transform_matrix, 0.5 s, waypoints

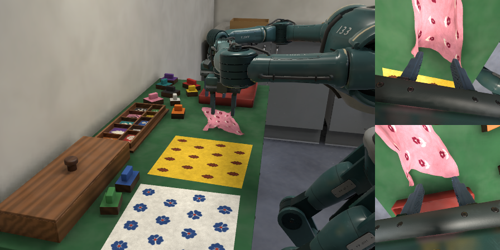R 488 -251 66, 0 0 -100, 100 1 0, 55. L 432 -75 65, -1 0 -100, -100 0 1, 55. Base. Camera 279 1020 490, 22 -89 -40, -97 -24 0
right matrix: -0.007 1.000 0.001 0.488 1.000 0.007 0.003 -0.251 0.003 0.001 -1.000 0.066; gripper: 0.055
left matrix: 0.001 -1.000 -0.009 0.432 -1.000 -0.001 0.001 -0.075 -0.001 0.009 -1.000 0.065; gripper: 0.055
base: 0.000 0.000 0.000

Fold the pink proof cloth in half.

right matrix: -0.007 1.000 0.000 0.480 1.000 0.007 0.004 -0.281 0.004 0.000 -1.000 0.070
left matrix: 0.002 -1.000 -0.009 0.442 -1.000 -0.002 0.001 -0.118 -0.001 0.009 -1.000 0.056; gripper: 0.059
